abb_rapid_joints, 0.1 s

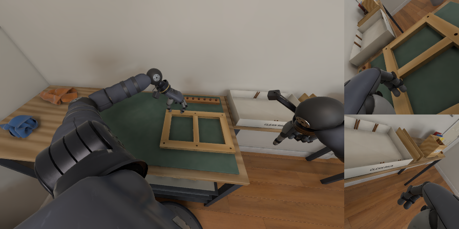R joints 77 22 -71 102 42 -107 85, 569 -65 170, 0 0 -100, 94 -34 0, 57, tips 15 10 124, 24 82 125, 7 83 125, -10 41 66, -22 39 59. L joints 9 68 -5 104 91 -68 -35, 467 380 77, -1 0 -100, -67 74 0, 47, tips 15 -15 124, 24 -78 125, 6 -78 125, -10 -40 66, -21 -39 58. Torso joints 650. Base. Camera 107 56 561, 49 48 -73, 70 -71 0
T_ROB_R: MoveAbsJ [76.6,21.7,-71.0,101.6,41.8,-106.7,85.2], vmax, fine, tool0;
T_ROB_R: g_MoveTo 57.2;
T_ROB_R: Set_thumb [14.8,10.3,124.3];
T_ROB_R: Set_index [23.5,82.3,125.2];
T_ROB_R: Set_middle [6.5,82.7,125.0];
T_ROB_R: Set_ring [-9.8,40.5,66.0];
T_ROB_R: Set_little [-21.6,39.3,59.1];
T_ROB_L: MoveAbsJ [8.8,68.4,-5.5,104.3,90.5,-68.0,-34.6], vmax, fine, tool0;
T_ROB_L: g_MoveTo 47.3;
T_ROB_L: Set_thumb [14.8,-15.4,124.2];
T_ROB_L: Set_index [23.7,-77.8,125.1];
T_ROB_L: Set_middle [6.3,-77.7,125.0];
T_ROB_L: Set_ring [-9.9,-40.1,65.6];
T_ROB_L: Set_little [-21.1,-39.3,58.4];
Set_torso [649.8];
Set_base [0.0,0.0,0.0];

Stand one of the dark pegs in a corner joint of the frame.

T_ROB_R: MoveAbsJ [76.6,21.8,-71.0,101.5,41.8,-106.5,85.1], vmax, fine, tool0;
T_ROB_R: g_MoveTo 57.1;
T_ROB_R: Set_thumb [14.9,10.4,124.3];
T_ROB_R: Set_index [23.5,82.5,125.2];
T_ROB_R: Set_middle [6.5,82.3,124.9];
T_ROB_R: Set_ring [-9.8,40.6,66.1];
T_ROB_R: Set_little [-21.3,39.3,58.5];
T_ROB_L: MoveAbsJ [22.5,61.5,-13.1,95.7,85.3,-72.8,-35.0], vmax, fine, tool0;
T_ROB_L: g_MoveTo 47.7;
T_ROB_L: Set_thumb [15.0,-14.9,124.2];
T_ROB_L: Set_index [23.7,-77.6,125.1];
T_ROB_L: Set_middle [6.2,-77.4,125.0];
T_ROB_L: Set_ring [-10.4,-40.1,66.4];
T_ROB_L: Set_little [-21.2,-39.3,59.5];
